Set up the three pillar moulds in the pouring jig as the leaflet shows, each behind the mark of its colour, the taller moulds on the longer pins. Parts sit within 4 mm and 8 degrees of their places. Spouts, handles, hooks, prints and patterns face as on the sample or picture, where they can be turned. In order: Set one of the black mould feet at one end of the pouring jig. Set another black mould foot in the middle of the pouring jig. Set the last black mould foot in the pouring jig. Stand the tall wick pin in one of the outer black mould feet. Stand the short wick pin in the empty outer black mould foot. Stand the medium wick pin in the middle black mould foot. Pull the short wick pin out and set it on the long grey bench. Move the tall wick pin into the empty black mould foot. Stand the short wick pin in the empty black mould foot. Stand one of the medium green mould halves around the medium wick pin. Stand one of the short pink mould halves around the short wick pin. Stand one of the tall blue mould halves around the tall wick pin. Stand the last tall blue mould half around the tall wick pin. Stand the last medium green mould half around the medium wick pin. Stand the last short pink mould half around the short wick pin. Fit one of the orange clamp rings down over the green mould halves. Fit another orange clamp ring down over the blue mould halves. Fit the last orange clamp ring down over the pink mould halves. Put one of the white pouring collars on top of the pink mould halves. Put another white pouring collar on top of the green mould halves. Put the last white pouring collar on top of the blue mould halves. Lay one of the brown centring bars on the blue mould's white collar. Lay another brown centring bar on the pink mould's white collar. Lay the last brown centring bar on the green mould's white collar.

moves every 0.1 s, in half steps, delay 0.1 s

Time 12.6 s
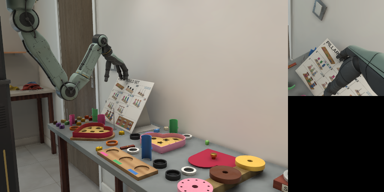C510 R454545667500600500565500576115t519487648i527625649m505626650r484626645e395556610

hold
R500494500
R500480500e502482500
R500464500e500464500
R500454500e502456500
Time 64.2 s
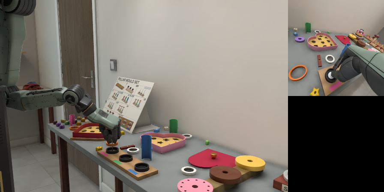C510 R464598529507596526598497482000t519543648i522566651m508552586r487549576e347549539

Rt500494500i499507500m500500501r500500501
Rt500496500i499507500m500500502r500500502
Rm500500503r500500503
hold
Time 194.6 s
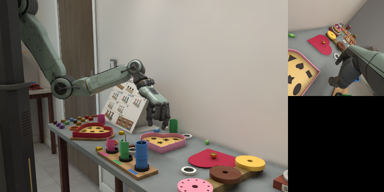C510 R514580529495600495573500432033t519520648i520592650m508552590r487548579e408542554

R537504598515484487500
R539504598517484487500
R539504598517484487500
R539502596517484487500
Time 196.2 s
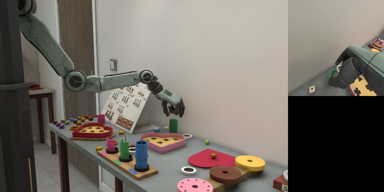C510 R540586598514593535593500463033t520520648i520592650m508552590r487548579e418537568

R498518498500498500500
R496536497
R496538499500498500500
R498530500
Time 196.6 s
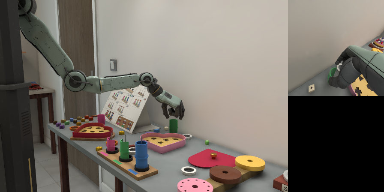C510 R540590597513593535593500464033t520520648i520592650m508552590r487548579e418537568

R500516500
hold
hold
hold
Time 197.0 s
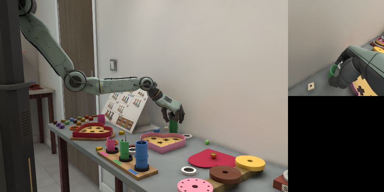C510 R540594598513593535593500464033t520520648i520592650m508552590r487548579e418537568

Rt500501500i500499500
Rt500505500i500496500
Rt500508501i500492501
Rt500501500i500497500
Rt500503500i500496500m500500498r500500499
Rt500505499i500496499m500499496r500500497
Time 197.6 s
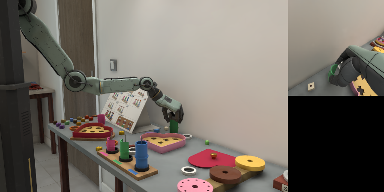C510 R540595598513593535593500464025t520526649i520587650m508552590r487548579e418537568

Ri500495499r500500496
Rm500500496
Rm500500496r500500497
Rm500500496r500501497
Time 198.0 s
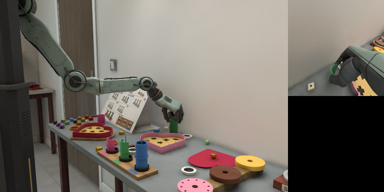C510 R540595598513593535593500464023t520527648i520585650m508552585r487548576e418537568

Rm500500497r500501497
R500496500m500501498
R500482500m500501498r500501498
R498466498
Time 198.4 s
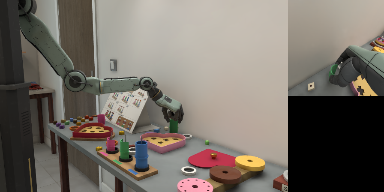C510 R540594598513593535593500464023t519527648i520585650m508552581r487549572e418537568

R496456491
R492454478500504500500
R485454454500508500500
R476458430500512500500
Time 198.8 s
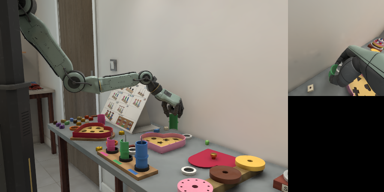C510 R539585595514593535593500463023t519527648i520585650m508553580r487550571e417538567

R471464416502514500500
R468466409502514500500
R466468409500516500500
R464472411500516500500
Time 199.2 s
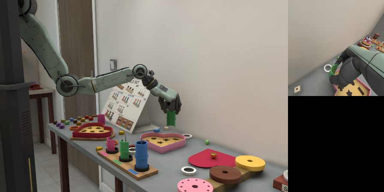C510 R533577577518592534589500454023t519527648i520585650m508553580r487550571e410542561

R460478410500514500500
R453486410500514500500
R447494413500516500500
R442498416500516500500
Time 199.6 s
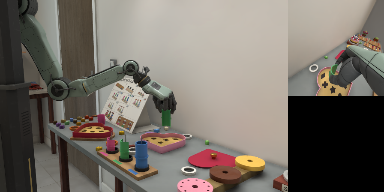C510 R525572557522592532583500444023t519527648i520585650m508553580r487550571e402545555

R437506419500516500500
R435512423500516500500
R432518426500514500500
R429522428500514500500
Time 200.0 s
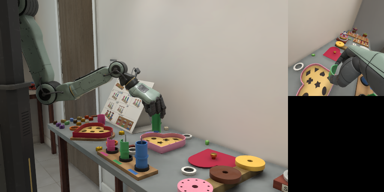C510 R511572539527592530575500434023t519527648i520585650m508553580r487550571e390549553

R429524430500516500500
R428524434500516500500
R432524437500514500500
R437524442500514502500
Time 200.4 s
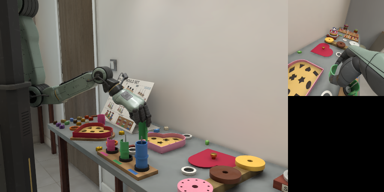C510 R496577523531591527567500426023t519527648i520585650m508553580r487550571e377552553

R449522452500512500500
R464522466500508500500
R479526481500506502500
R491528492
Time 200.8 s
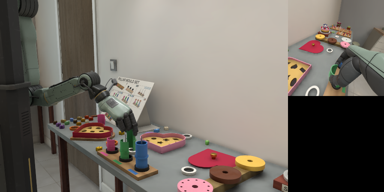C510 R485582512533591525561500420023t519527648i520585650m508553580r487550571e369552555

R496520497
hold
hold
hold
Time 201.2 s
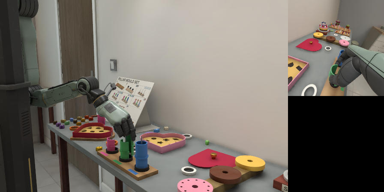C510 R483586510533591524559500420023t519527648i520585650m508553580r487550571e368552556

R495500497498502500500
R489502494
R489504494
R493504494
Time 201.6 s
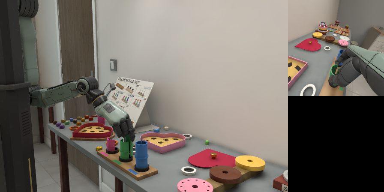C510 R482587509533592523559500419023t519527648i520585650m508553580r487550571e366552556

R496502497
hold
R500500500
hold
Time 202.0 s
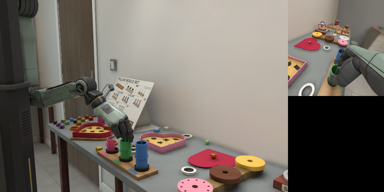C510 R481587509533591523559500419023t519527648i520585650m508553580r487550571e366552556

hold
R500506500
R500514500502500500500
R500518500
R500516500
